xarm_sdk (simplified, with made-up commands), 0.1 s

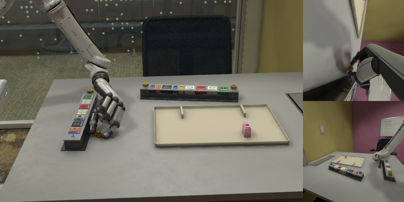R 561 -177 24, -47 -64 -61, 79 -61 3, 10, tips 22 46 177, 29 93 178, 3 62 105, -14 57 94, -30 55 85. Base. Camera 624 -1525 741, 9 91 -41, 99 -11 -2
arm.set_servo_cartesian([560.9, -176.8, 23.9, 177.1, 52.5, 49.8])
arm.set_gripper_position(65)
arm.move_thumb(21.8, 45.6, 176.5)
arm.move_index(29.0, 92.7, 177.6)
arm.move_middle(2.8, 62.0, 105.1)
arm.move_ring(-14.1, 56.9, 93.6)
arm.move_little(-30.4, 55.2, 84.8)
base.move(0.0, 0.0, 0.0)

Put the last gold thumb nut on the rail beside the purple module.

arm.set_servo_cartesian([560.3, -176.4, 24.2, 177.1, 52.5, 49.8])
arm.set_gripper_position(47)
arm.move_thumb(21.7, 48.5, 176.5)
arm.move_index(28.8, 93.4, 177.9)
arm.move_middle(1.3, 62.0, 105.1)
arm.move_ring(-14.1, 56.9, 93.4)
arm.move_little(-30.1, 55.3, 85.0)
base.move(0.1, 0.0, 0.0)
